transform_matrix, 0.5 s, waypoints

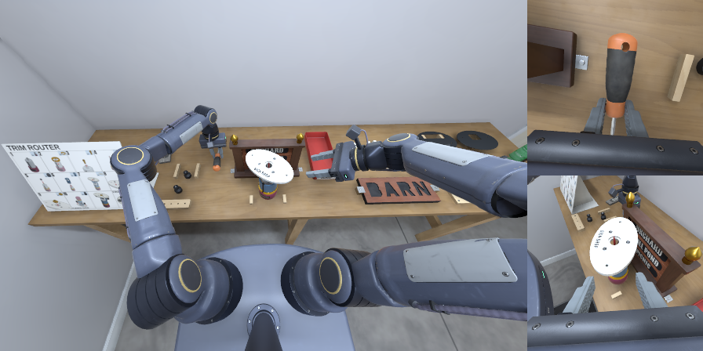R 370 -181 278, 33 72 -62, 91 -41 1, 60. L 614 189 61, -9 -1 -100, -4 100 -1, 26. Base. Head -3 56. Camera 43 -4 728, 55 -3 -83, -6 -100 0
right matrix: 0.248 0.912 0.326 0.370 0.566 -0.410 0.715 -0.181 0.786 0.007 -0.618 0.278; gripper: 0.060
left matrix: -0.996 -0.040 -0.085 0.614 -0.040 0.999 -0.009 0.189 0.085 -0.005 -0.996 0.061; gripper: 0.026
base: 0.000 0.000 0.000
head: -0.056 0.983

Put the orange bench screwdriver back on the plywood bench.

right matrix: 0.259 0.905 0.337 0.371 0.557 -0.426 0.713 -0.182 0.789 0.003 -0.615 0.277
left matrix: -0.999 0.041 -0.004 0.627 0.041 0.999 0.004 0.187 0.004 0.003 -1.000 0.020; gripper: 0.000
